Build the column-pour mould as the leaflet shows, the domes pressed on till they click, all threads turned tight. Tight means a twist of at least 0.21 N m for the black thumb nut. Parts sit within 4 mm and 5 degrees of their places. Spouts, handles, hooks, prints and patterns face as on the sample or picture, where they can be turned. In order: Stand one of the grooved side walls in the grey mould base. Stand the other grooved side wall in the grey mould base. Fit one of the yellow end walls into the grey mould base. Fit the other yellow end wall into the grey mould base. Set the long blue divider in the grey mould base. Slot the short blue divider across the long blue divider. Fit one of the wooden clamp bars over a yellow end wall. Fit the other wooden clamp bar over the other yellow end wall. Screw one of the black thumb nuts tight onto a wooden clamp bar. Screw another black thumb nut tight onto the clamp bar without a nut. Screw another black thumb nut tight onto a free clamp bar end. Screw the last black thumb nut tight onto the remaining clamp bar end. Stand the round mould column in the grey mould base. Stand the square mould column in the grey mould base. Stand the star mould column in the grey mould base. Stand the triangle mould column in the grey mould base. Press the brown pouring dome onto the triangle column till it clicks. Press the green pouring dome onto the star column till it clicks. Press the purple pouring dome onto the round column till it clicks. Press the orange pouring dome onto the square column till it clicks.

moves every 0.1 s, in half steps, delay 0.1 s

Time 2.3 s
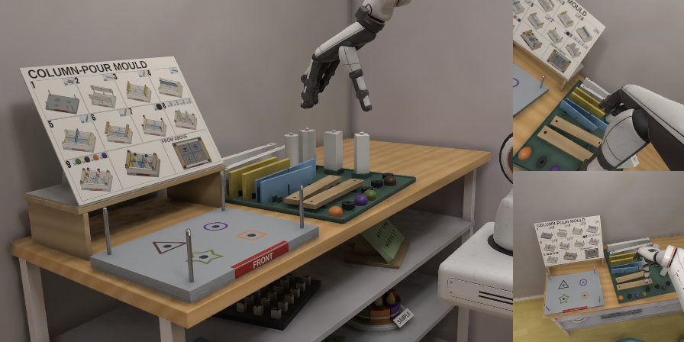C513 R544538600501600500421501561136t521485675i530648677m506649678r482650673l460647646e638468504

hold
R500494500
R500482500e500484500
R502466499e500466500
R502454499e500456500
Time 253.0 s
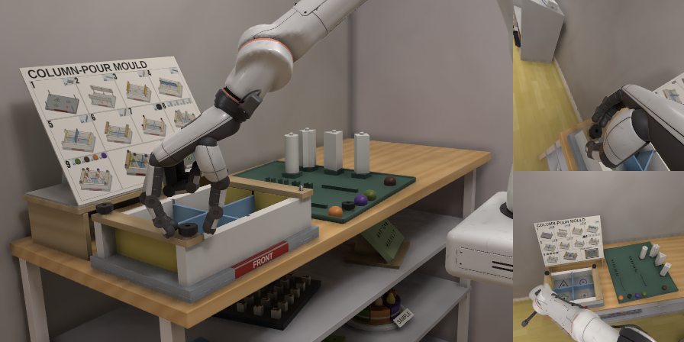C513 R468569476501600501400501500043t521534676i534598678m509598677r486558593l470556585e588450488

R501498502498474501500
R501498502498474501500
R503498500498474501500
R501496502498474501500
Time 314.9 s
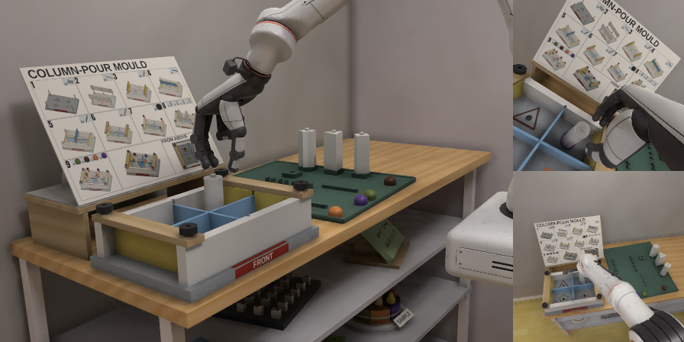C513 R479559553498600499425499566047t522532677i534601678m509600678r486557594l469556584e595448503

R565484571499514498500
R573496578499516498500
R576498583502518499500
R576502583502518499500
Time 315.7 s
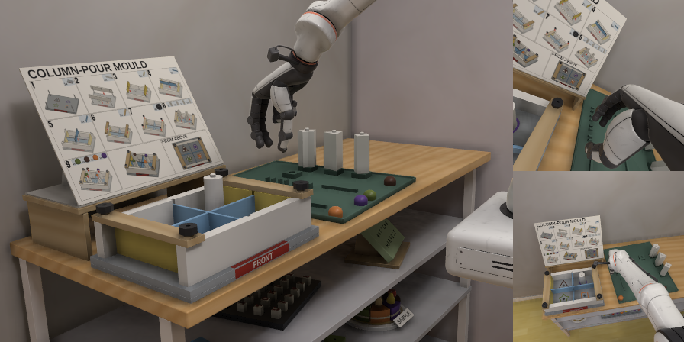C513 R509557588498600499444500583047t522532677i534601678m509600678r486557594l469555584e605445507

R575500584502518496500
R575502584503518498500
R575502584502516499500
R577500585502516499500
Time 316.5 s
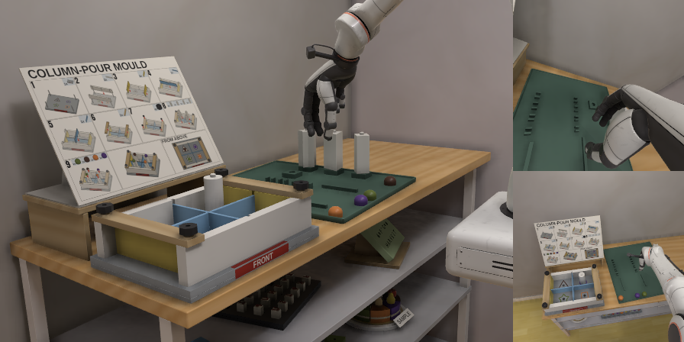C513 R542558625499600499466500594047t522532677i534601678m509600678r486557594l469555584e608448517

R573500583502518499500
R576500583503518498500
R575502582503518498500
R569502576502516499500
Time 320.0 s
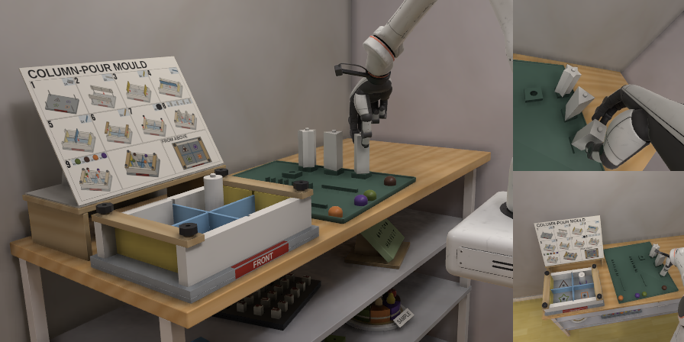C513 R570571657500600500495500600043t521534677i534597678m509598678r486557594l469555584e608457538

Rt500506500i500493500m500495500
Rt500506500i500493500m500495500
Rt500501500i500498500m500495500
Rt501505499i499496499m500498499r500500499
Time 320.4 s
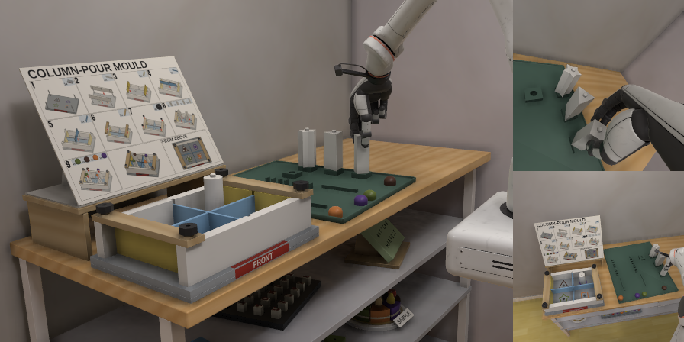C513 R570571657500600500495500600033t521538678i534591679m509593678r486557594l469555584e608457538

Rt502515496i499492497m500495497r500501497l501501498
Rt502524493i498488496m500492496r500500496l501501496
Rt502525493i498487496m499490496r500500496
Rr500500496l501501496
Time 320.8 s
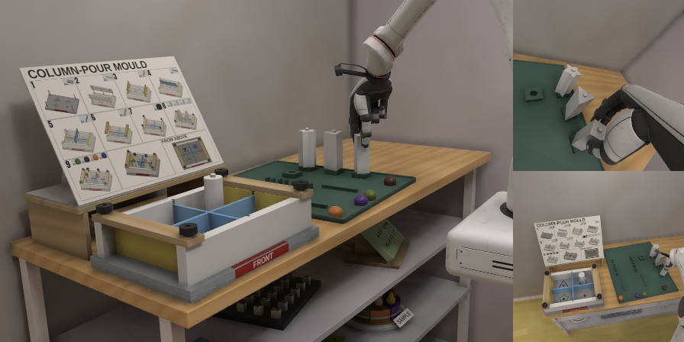C513 R570571657500600500495500600031t521539677i534590678m509592678r486557591l470556581e608457538

R500490497r500500496l501501497
R499482496t503523493r500500496l501501497
R495474489r500501496l500501497
R489470478500496500500
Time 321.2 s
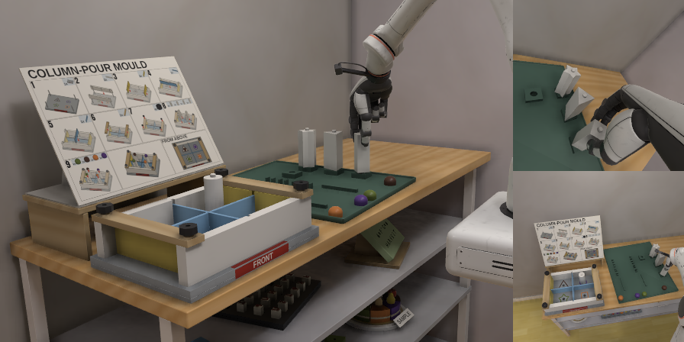C513 R570570656500600500495500600030t521540677i534591678m508592678r486557586l470557578e608456537

R481464462500494500500r500501496l500501497
R471462449500492500500
R462464436500488500500r499501496l500501497
R454466425500484500500
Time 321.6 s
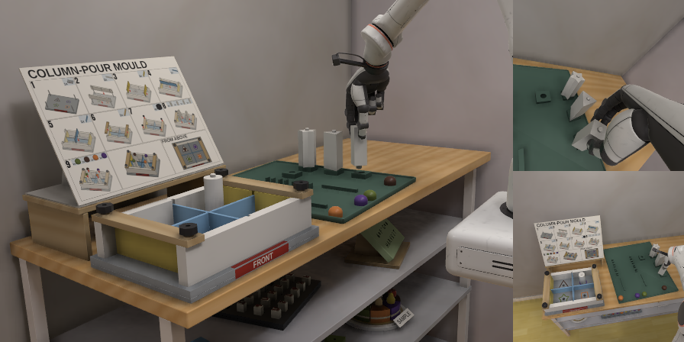C513 R565562648500600500490500599030t521539676i534591678m508592677r486558582l470559574e609451528

R450468415498484501500
R446472411497484500500r500502499l500500499
R444476407497482500500
R442476408498482501500
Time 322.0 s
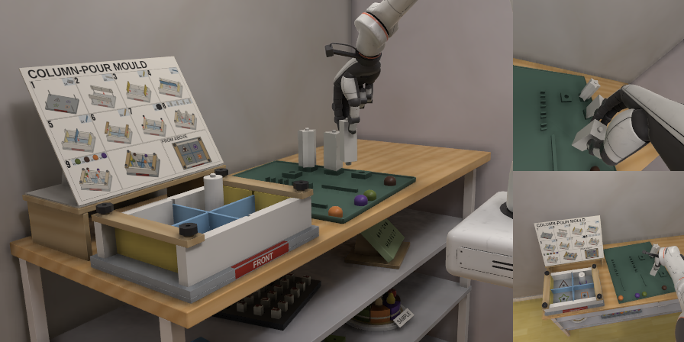C513 R554556630501600501478499597030t521539676i534591678m508592677r486560580l469559572e611446515

R444476407498482501500
R445476409497482500500
R444476407496482501500
R444476410496482501500
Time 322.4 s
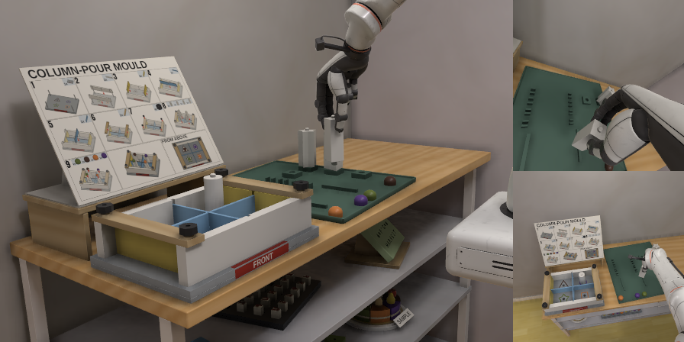C513 R542551611501600501465499594030t521539676i534591678m508592677r486560580l469559572e614444504

R444476410497482502500
R445476409498482501500
R444476407497482500500
R444474410496482501500
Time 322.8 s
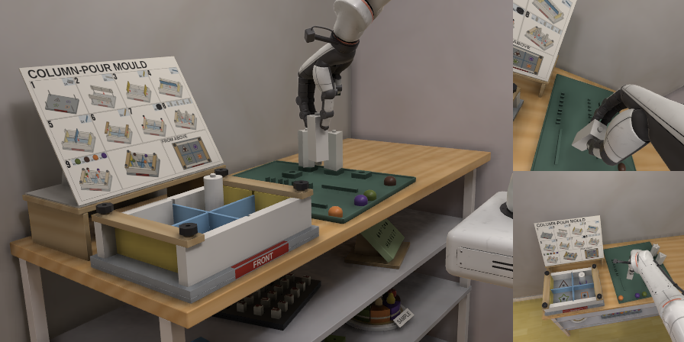C513 R530546592501600502453499588030t521539676i534591678m508592677r486560580l469559572e619443496

R444476410496482501500
R445476409498482501500
R445478409498482501500
R445482412496482501500
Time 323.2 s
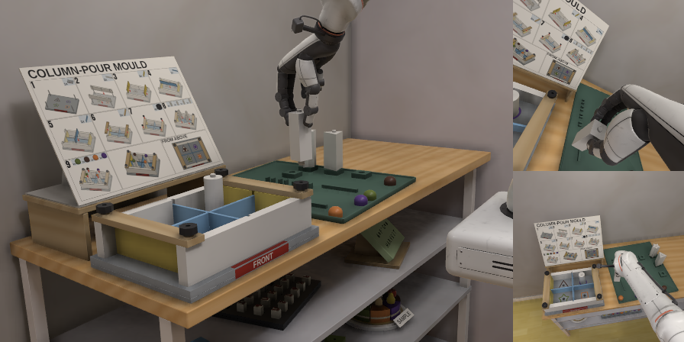C513 R518542572501600502442499582030t521540676i534591678m508592677r486560580l469559572e622442493

R444490410496482501500
R445500412496482501500
R446510411498482501500
R446518413498484501500
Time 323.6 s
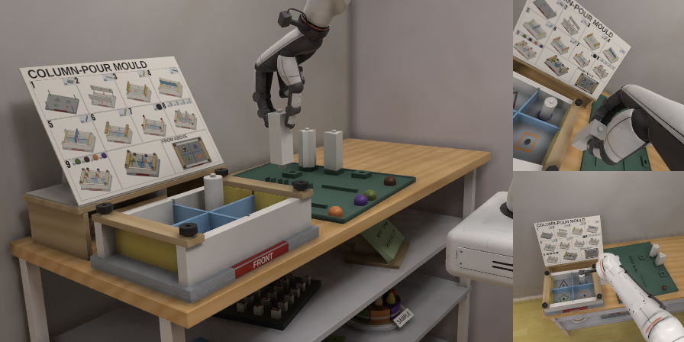C513 R506540553501600501432500573030t521540676i534591678m508592677r486560580l469559572e621442493

R452530421498484501500
R456540431496486501500
R465550444496488501500
R473554455497492502500
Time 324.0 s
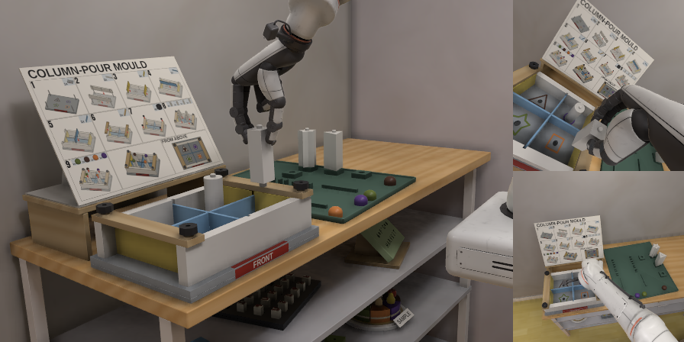C513 R496548537502600501425501566030t521540676i534591678m508592677r486560580l469559572e614443494

R484556470500494503500
R492552481498496501500
R496546491498498501500
R499538498
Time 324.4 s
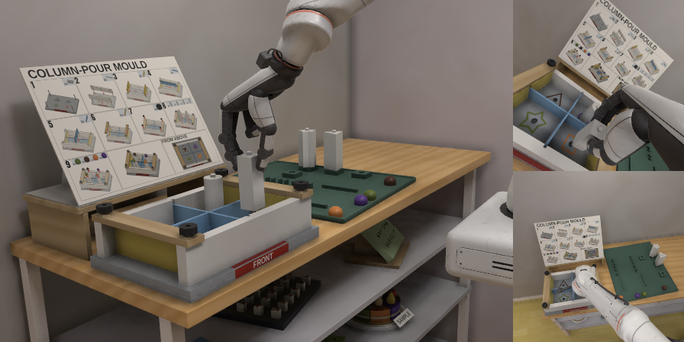C513 R492559531502600500422501562030t521540676i534591678m508592677r486560580l469559572e608444495

R503526500
R504516502
hold
R503500500
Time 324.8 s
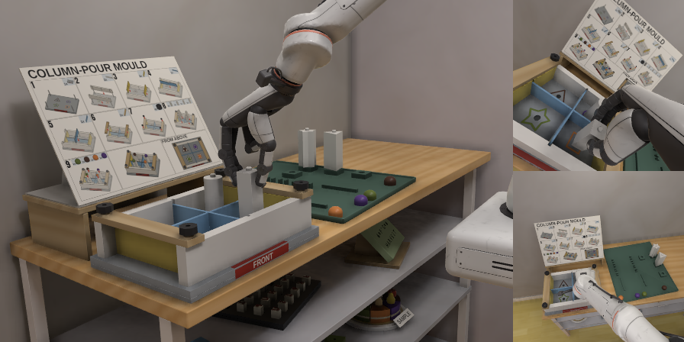C513 R492565531501600500422501562030t521540676i534591678m508592677r486560580l469559572e605444496

hold
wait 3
R504498502
hold
R504498502
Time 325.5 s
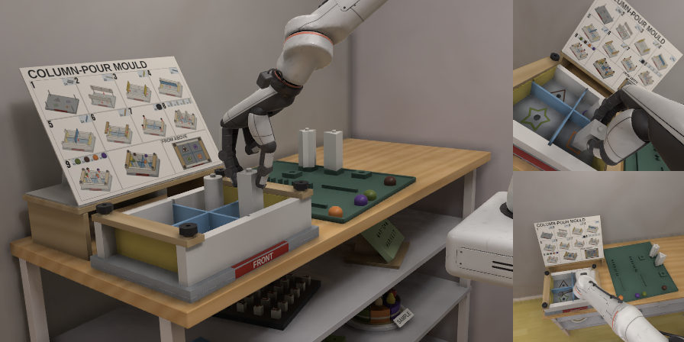C513 R492565531501600500422501562030t521540676i534591678m508592677r486560580l469559572e606444496

hold
hold
R502500499501502502500
R502504499500504503500
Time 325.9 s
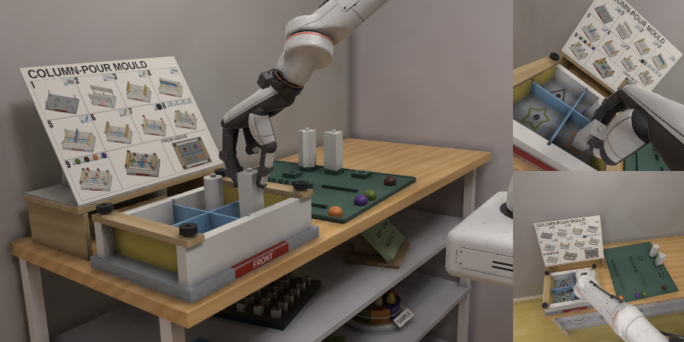C513 R492565531501600500422500563030t521540676i534591678m508592677r486560580l469559572e606444496

R502508499500506503500
R502510499501506504500
R503510498
R503510498
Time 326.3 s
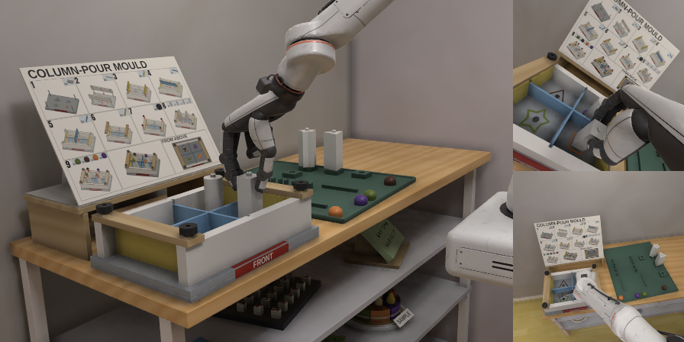C513 R492568531498600500424499565030t521540676i534591678m508592677r486560580l469559572e605444496

R503506500
R501504502
hold
hold
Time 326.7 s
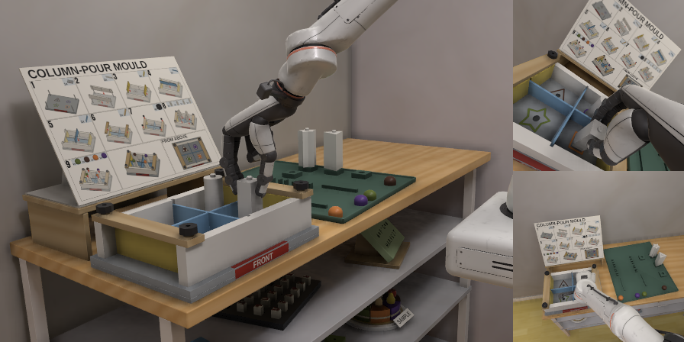C513 R492569531498600500424498565030t521540676i534591678m508592677r486560580l469559572e604445496

R503498500
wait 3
R503498500
R503502500
R503504500500502500500
R503506500
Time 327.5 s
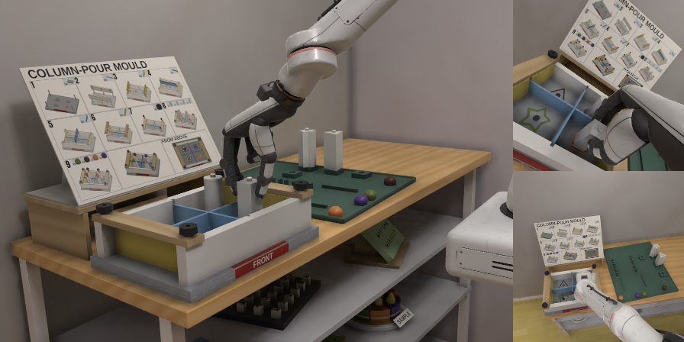C513 R492570531498600500425499566030t521540676i534591678m508592677r486560580l469559572e603445496

R503504500
R503504500
hold
hold
Rt502517496i499489497m500493498
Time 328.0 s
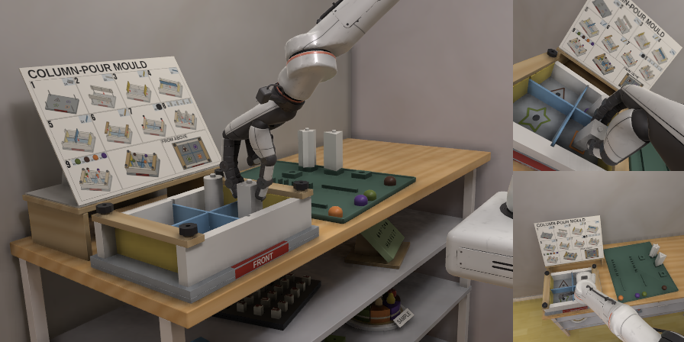C513 R492571531498600500425499566030t521540676i534591678m508592677r486560580l469559572e602445496

Rt501506499i500496499m500497499
Rt500499500i500501500m500501500
Rt500499500i500502500m500501500
Rt500499500i499502500m500502500
Rt500498500i500502500m500502500
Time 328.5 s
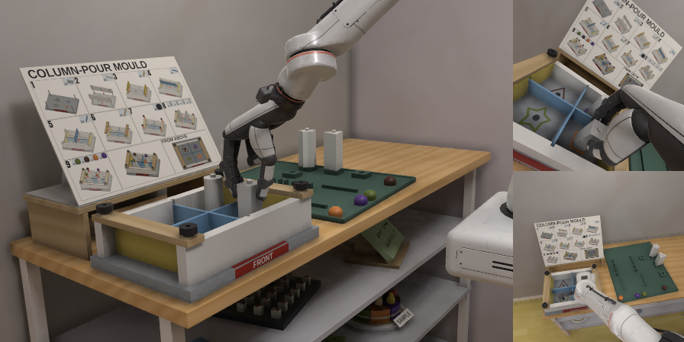C513 R492571531498600500425499566034t520537677i534593679m509593678r486560580l469559572e602445496

Rt500495500i500507500m500506500r500499502l500499502
Rt501494500r500496504
Rt501497500r500498508l501497507
Rt501500500r500499506l501498505
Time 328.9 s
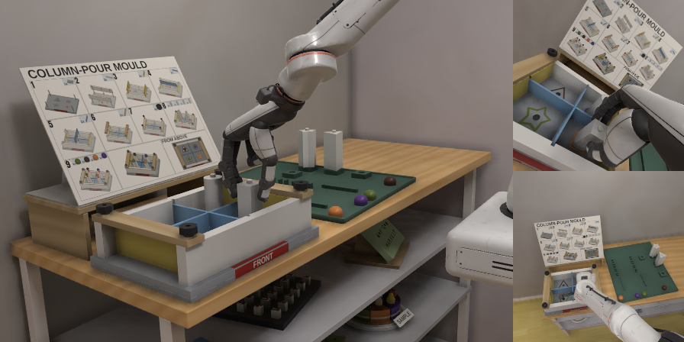C513 R492571531498600500425499566046t521532677i534599679m509599678r486558583l468558574e602445496

Ri500500499r500500504l502497505
R503492500r500500503l501499506
R503482500r500500503
R502468503r500500503
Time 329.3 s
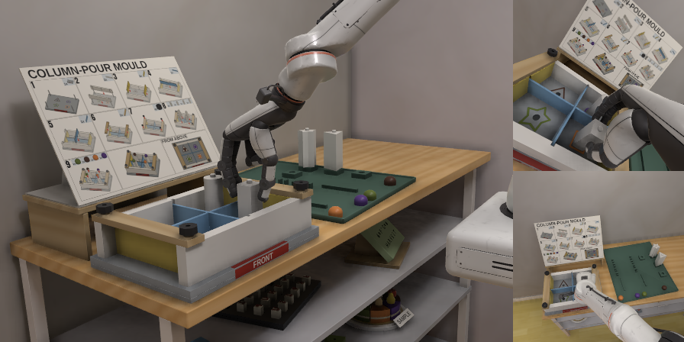C513 R492570531498600500425499566045t521533677i534599678m509600678r486557589l470555582e603445496

R503460508500502500500r500500503l500500502
R506454518500504500500r500500503
R510454532500506500500
R516458550500508500500
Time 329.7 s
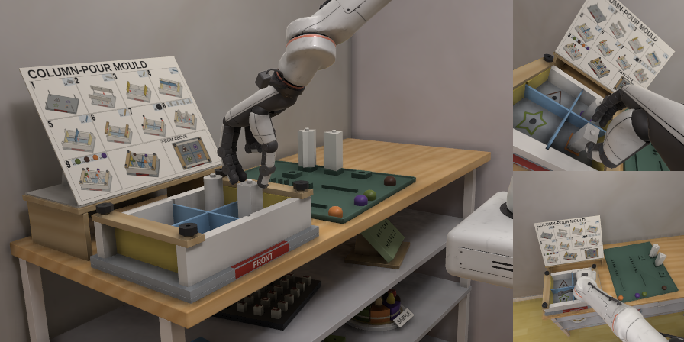C513 R492562533498600501426498568045t521533677i534599678m509600678r486557593l470555585e608444495

R522468565499510498500
R526476585499512498500
R529488597500516500500
R531496603500518500500
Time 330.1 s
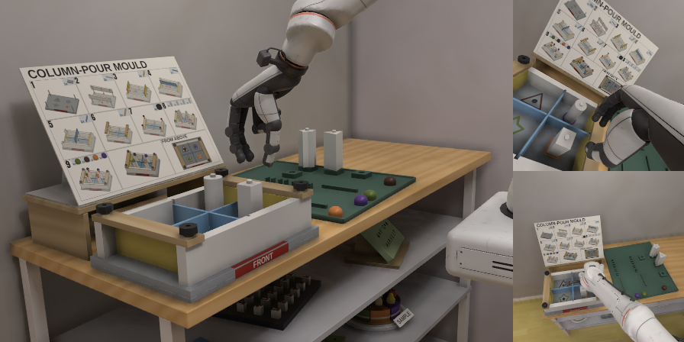C513 R497556549499600500432500573045t521533677i534599678m509600678r486557593l470555585e610444497

R533498609502518499500
R533500609503518500500
R533500609503518500500
R534500611502518499500
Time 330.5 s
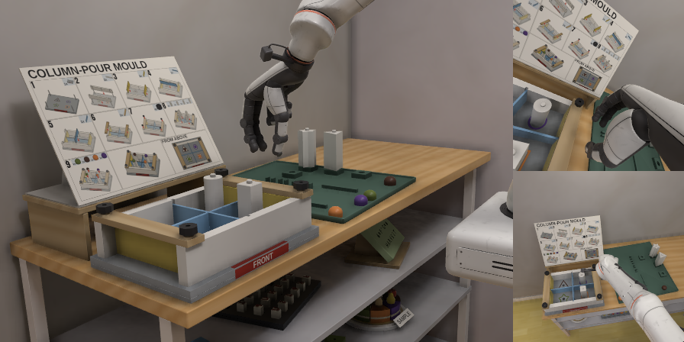C513 R503556572499600499442500582045t521533677i534599678m509600678r486557593l470555585e607445502

R533500612502518499500
R531500610504518499500
R533500609504518499500
R532500607503518500500
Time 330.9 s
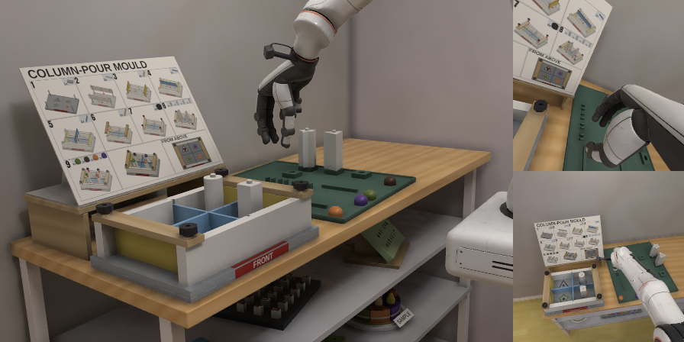C513 R510556596499600499453500588045t521533677i534599678m509600678r486557593l470555585e602447511

R533500609503518500500
R533500609503518498500
R533500609503518498500
R531500610503518500500
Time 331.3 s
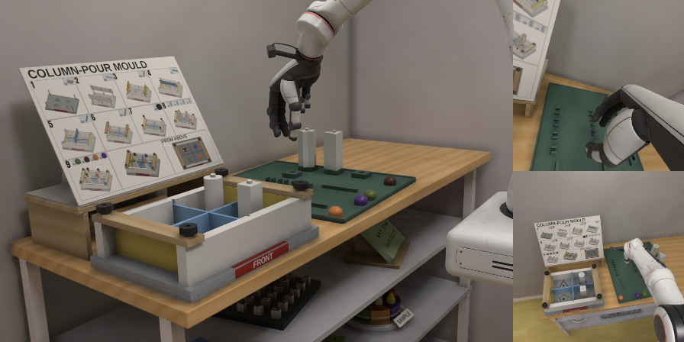C513 R517557619500600499465501594045t521533677i534599678m509600678r486557593l470555585e597452522

R533500612503518500500
R533498612503518500500
R532498607504518499500
R531500606504518499500
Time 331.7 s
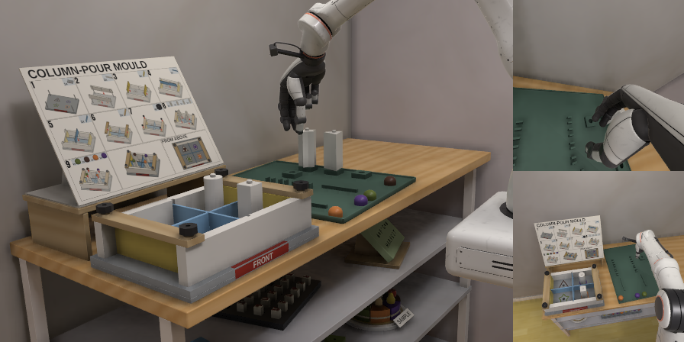C513 R523557643499600499478501597045t521533677i534599678m509600678r486557593l470555585e593460535

R530500608503518500500
R531502606502518499500
R531504603502518499500
R525510590504516499500
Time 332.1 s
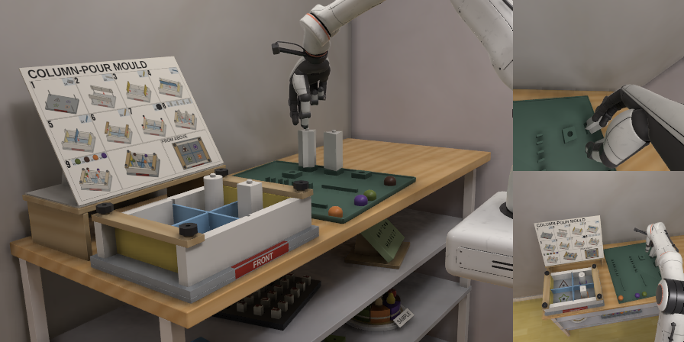C513 R530557666500600498491502600045t521533677i534599678m509600678r486557593l470555585e590473549

R520512574504512499500
R515512556504510499500
R511510539503506500500
R505510521503504500500
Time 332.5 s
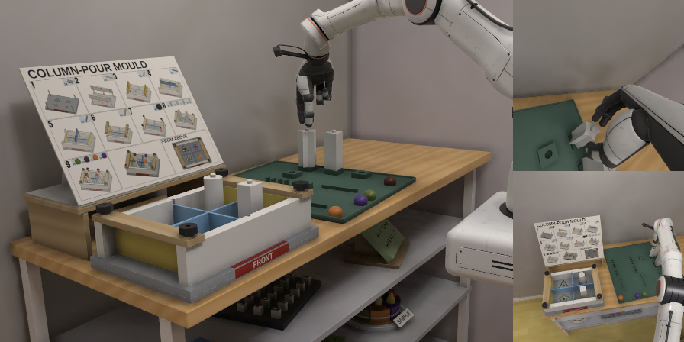C513 R534560681500600499499501600045t521533677i534599678m509600678r486557593l470555585e588484558

R504508509
R501504502
hold
hold
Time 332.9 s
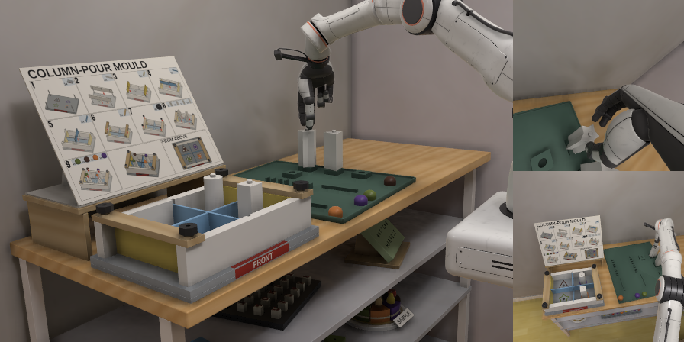C513 R535562684500600499500501600045t521533677i534599678m509600678r486557593l470555585e588486559

hold
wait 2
R499498496
hold
R499496496
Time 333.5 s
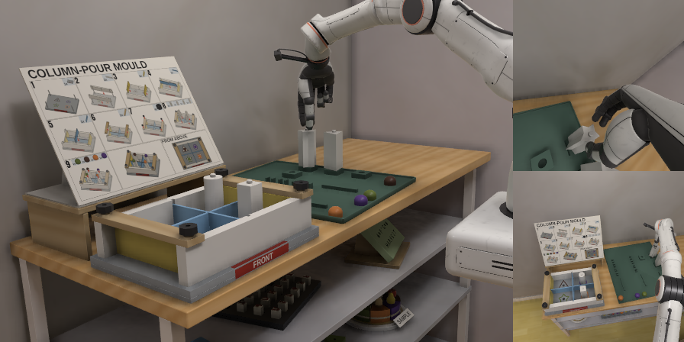C513 R534562683500600500500500600045t521533677i534599678m509600678r486557593l470555585e588486559

hold
hold
hold
R502506496t500502500m500499500
R502514496500498500500t500508499i499498500m500497499r500500498l501501498
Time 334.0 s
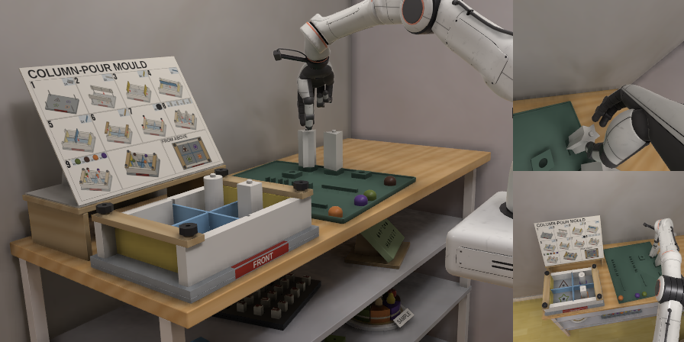C513 R534562683500600500500500600045t521533677i534599678m509600678r486557593l470555585e588486559

R502522496500496500500t500503500i499500500m500499500r499500500l501500500
R504526495500494500500t500499500i500499500
R504528495r500500502l500500501
R503524498
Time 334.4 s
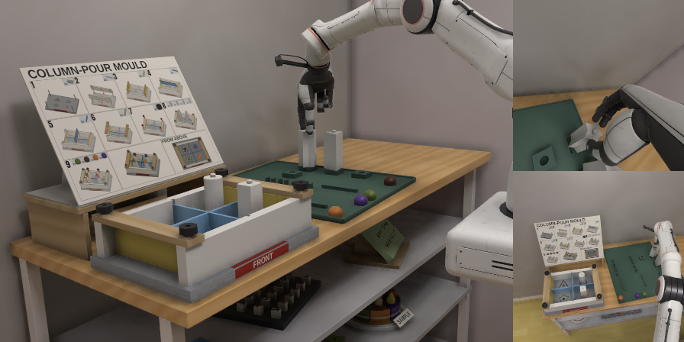C513 R535567683500600499497501600041t521536676i533599678m509598678r486557593l470555585e589486559

R502518499
R500512497
R500506497
hold
